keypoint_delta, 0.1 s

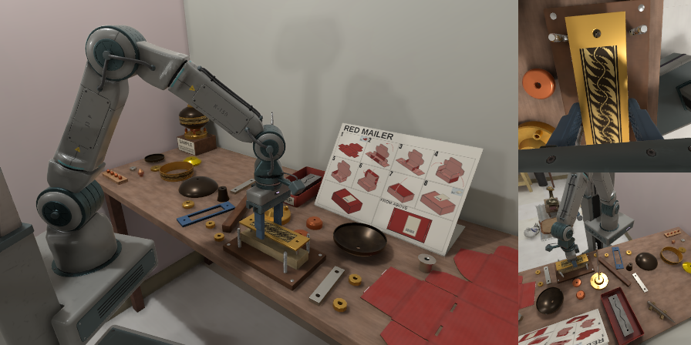R 12 451 682, -1 100 0, -67 -1 -74, 55. Base. Camera 528, -1 40 92, 100 3 0

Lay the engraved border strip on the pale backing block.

R498509500495500492509501507 B500500500
